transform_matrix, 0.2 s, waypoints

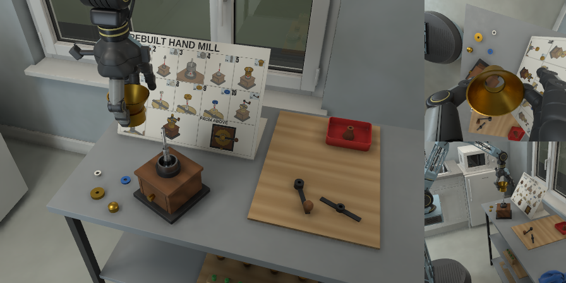R 731 102 232, 1 1 -100, 97 24 1, 60, tips 0 -45 175, 30 94 177, 0 38 171, -30 94 176. Base. Camera 107 -351 769, 70 28 -66, 35 -94 -3
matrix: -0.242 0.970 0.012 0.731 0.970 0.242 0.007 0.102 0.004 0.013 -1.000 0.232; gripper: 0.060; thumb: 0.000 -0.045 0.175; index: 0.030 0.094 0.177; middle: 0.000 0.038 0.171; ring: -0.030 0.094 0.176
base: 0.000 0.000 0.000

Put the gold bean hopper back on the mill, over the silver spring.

matrix: 0.026 1.000 0.002 0.717 1.000 -0.026 0.000 0.060 0.000 0.002 -1.000 0.268; gripper: 0.045; thumb: 0.000 -0.039 0.174; middle: 0.000 0.027 0.168; ring: -0.030 0.094 0.177
